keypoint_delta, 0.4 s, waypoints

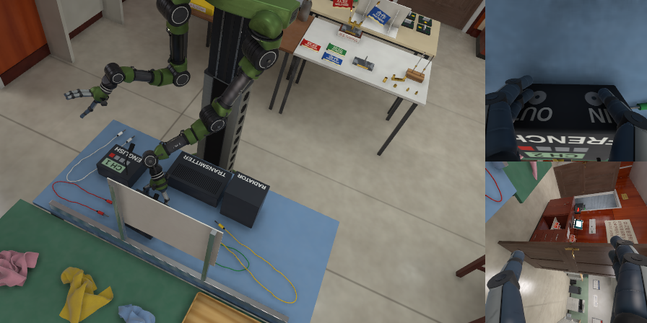R -570 1286 1228, -80 26 -54, -21 -97 -14, 126, tips 0 -75 146, 12 74 147, -12 74 147. L -178 1591 946, -13 97 -21, 85 0 -53, 100, tips 0 59 146, 12 -58 147, -12 -58 146. Base. Camera 1631, 13 78 61, 99 -16 0

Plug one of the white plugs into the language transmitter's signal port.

R499501499t500500500i500500500m500500500 L505488511474499513521498484t500486499i500515498m500515499 B500500500
